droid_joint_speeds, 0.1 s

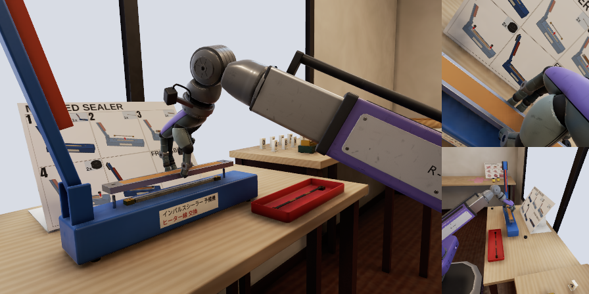R joints -28 117 100 -15 -83 22, 616 261 111, 0 0 -100, 100 5 0, 31, tips 15 24 122, 24 70 123, 6 70 123, -7 29 64, -17 31 57. Torso joints 346. Base. Camera 111 574 236, 75 -65 -13, -66 -75 -4

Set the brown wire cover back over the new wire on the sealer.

[0.00, -0.01, 0.011, 0.02, -0.03, -0.02, 0.82, 0.000, 0.000, 0.000, 0.000, 0.000, 0.000, 0.000, 0.000, 0.000, 0.000, 0.000, 0.000, 0.000, 0.000, 0.000, 0.000, 0.000, 0.000, 0.00]
